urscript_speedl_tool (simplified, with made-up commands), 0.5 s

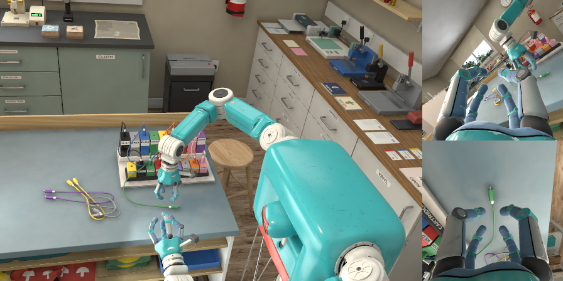R -31 1054 1164, 0 100 0, -75 0 -66, 38, tips 0 -25 123, 26 0 123, 0 26 123, -26 0 123. L -29 940 921, -29 -25 92, 95 -1 30, 30, tips 0 22 123, 22 0 123, 0 -22 123, -22 0 123. Base. Camera 1123, 7 56 82, 99 -12 0

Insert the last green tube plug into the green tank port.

right: speedl(in_tool([0.004, 0.001, 0.002, 0.01, 0.00, -0.02]), a=5)
right: rq_move(178)
right: set_thumb([0.000, 0.000, 0.000])
right: set_index([0.000, 0.000, 0.000])
right: set_middle([0.000, 0.000, 0.000])
right: set_ring([0.000, 0.000, 0.000])
left: speedl(in_tool([0.000, 0.000, 0.000, 0.00, 0.00, 0.00]), a=5)
left: rq_move(194)
left: set_thumb([0.000, 0.000, 0.000])
left: set_index([0.000, 0.000, 0.000])
left: set_middle([0.000, 0.000, 0.000])
left: set_ring([0.000, 0.000, 0.000])
set_base([0.000, 0.000, 0.000])
